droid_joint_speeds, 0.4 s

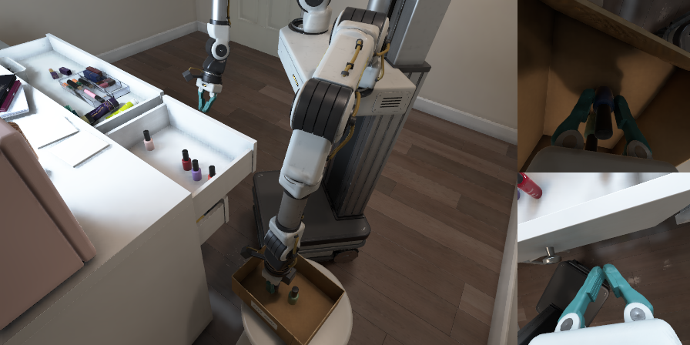R joints 13 51 19 125 -17 -12 -31, 411 -83 682, 30 30 -91, 71 -71 0, 0. L joints 58 89 3 87 -29 5 -74, 249 452 481, 0 0 -100, -71 -71 0, 26. Torso joints 561. Camera 376 801 1252, -13 -70 -71, -99 14 4

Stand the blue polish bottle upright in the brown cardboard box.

[0.00, 0.00, 0.00, 0.00, 0.00, 0.00, 0.00, 1.00, 0.01, 0.00, 0.00, -0.01, 0.00, 0.00, 0.00, 0.31, 0.000]
